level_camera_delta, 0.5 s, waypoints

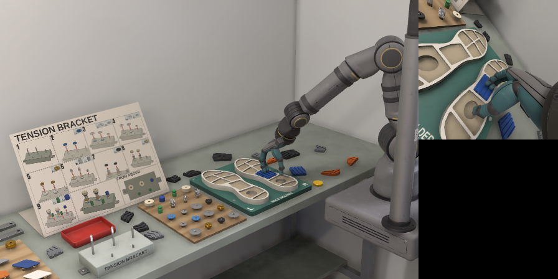R 173 789 1699, 9 99 -10, -67 13 73, 53, tips 13 6 105, 18 72 106, 3 72 106. Base. Camera 844, -1 37 93, 100 4 0

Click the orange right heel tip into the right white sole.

R512478592504516503488t500508499i500493499m500493499 B500500500
